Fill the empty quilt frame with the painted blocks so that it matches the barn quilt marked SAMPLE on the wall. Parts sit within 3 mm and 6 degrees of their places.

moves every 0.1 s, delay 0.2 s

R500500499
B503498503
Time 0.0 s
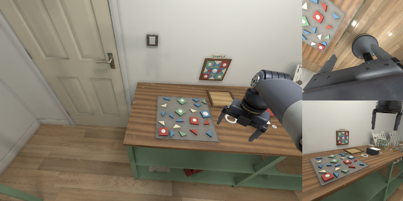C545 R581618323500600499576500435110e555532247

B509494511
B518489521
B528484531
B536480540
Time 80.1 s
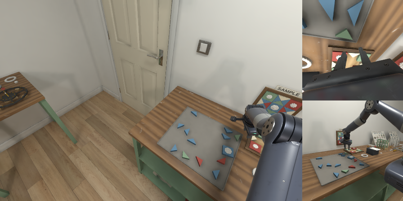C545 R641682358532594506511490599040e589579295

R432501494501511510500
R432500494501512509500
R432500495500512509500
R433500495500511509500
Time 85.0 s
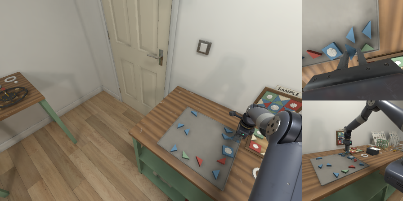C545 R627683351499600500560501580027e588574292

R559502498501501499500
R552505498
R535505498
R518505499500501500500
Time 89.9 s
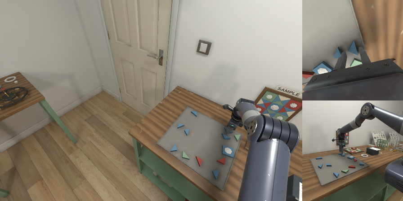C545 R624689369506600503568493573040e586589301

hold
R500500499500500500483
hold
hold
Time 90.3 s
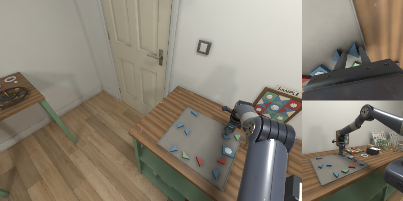C545 R624692369506600503568493573040e587591302

hold
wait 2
R500498499500500500495
R500493499
R501487498
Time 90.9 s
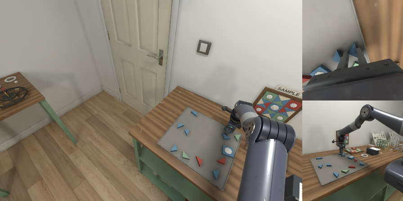C545 R624692369506600503568494573027e586591302

R505480497
R512477495500499500500
R529484490500498500500
R545493484500498500500
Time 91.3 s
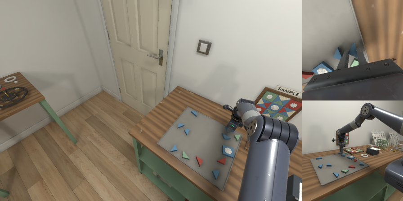C545 R625687369506600503568494573027e587588301

R555499480500498500500
R559499479501497499500
R558501480501497499500
R551503482500498499500
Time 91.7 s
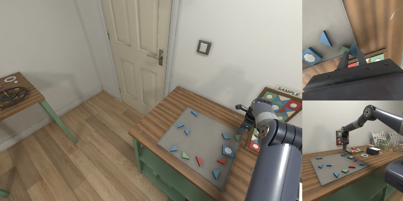C545 R642683363506600503565494575027e595590296

R535505487
R518505493500499500500
R506502497
hold
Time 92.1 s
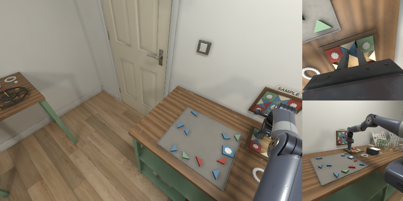C545 R663685356506600504563493577027e606602292

hold
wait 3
R499499500
hold
hold
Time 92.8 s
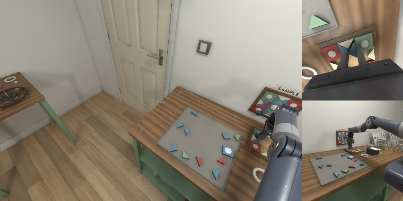C545 R665685356506600504562493578027e607605292

hold
R500500499
R499502500499500500500
R499504500498500500500
R499506499
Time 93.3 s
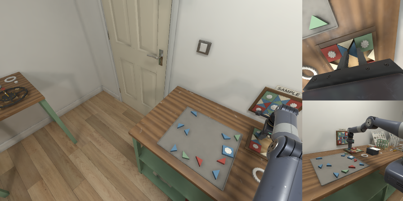C545 R665686356506600504562493578027e607605292

R500505499499500500500
R500504499
R499503499
R499502499
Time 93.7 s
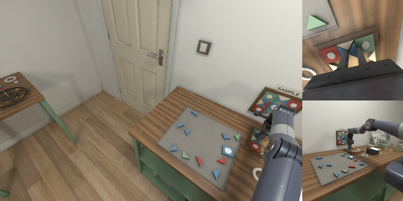C545 R665688356506600501562495578027e607609293

R499502500
R499503501
R499502501
R499501500
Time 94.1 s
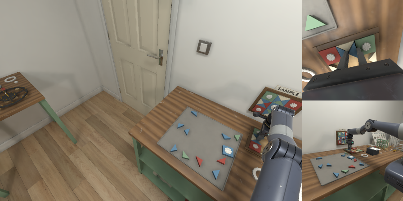C545 R665690356506600501562495578027e607611293

R499500500500500500510
R499499500500500500506
R499499499
hold
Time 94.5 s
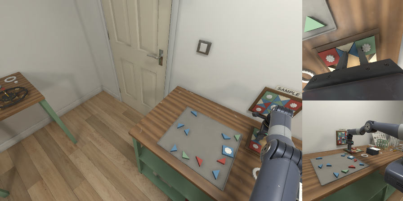C545 R664690357506600501562495578036e607613293

hold
hold
R500494499
R498489500
R492484504501501501500
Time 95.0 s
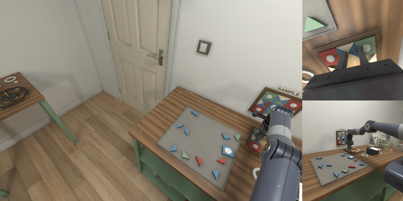C545 R664690357506600501562495578033e607613293

R482482509502502502507
R468487518504503504500
R455494526505504505500
R447498531506504506500
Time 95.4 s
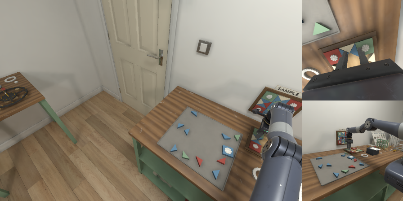C545 R660684359505600503564495577037e605607294

R445499532506505506500
R446499532506505506500
R445499533506505506500
R445498532506505506500
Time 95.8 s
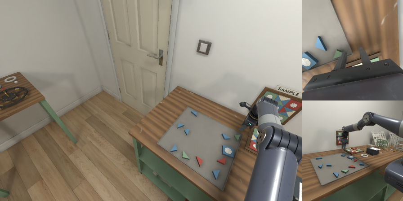C545 R640683372497599511569494572040e596599298

R446498532506504507500
R445498532506504507500
R446499532506505507500
R445499532506505507500
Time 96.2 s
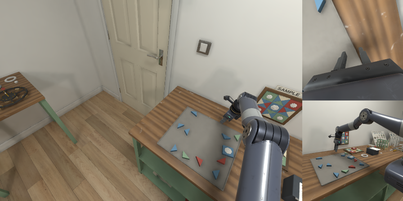C545 R615683387489598519574495567040e586597304

R447499531506504507500
R450499529505504507500
R458501525504504506500
R471503517503502504500
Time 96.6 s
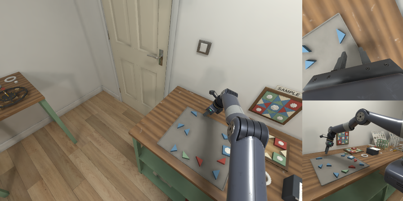C545 R592683401481594528579497561040e576599309

R485503508502501502500
R495500502
hold
hold
